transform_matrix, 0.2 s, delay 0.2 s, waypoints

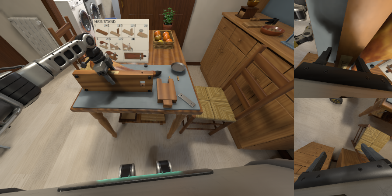R 171 -580 1018, 0 0 -100, 91 42 0, 109. L 572 143 874, -4 -34 -94, 99 -11 0, 69. Base. Head -5 53. Camera 114 -7 1268, 60 -5 -80, -9 -100 0
right matrix: -0.421 0.907 -0.001 0.171 0.907 0.421 0.002 -0.580 0.002 0.000 -1.000 1.018; gripper: 0.109
left matrix: 0.100 0.994 -0.040 0.572 0.935 -0.108 -0.339 0.143 -0.341 -0.003 -0.940 0.874; gripper: 0.069
base: 0.000 0.000 0.000
head: -0.089 0.925

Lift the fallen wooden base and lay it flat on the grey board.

right matrix: -0.426 0.905 -0.002 0.171 0.905 0.426 0.002 -0.580 0.003 -0.001 -1.000 1.018; gripper: 0.110
left matrix: 0.103 0.994 -0.034 0.572 0.934 -0.108 -0.340 0.143 -0.341 0.003 -0.940 0.874; gripper: 0.028
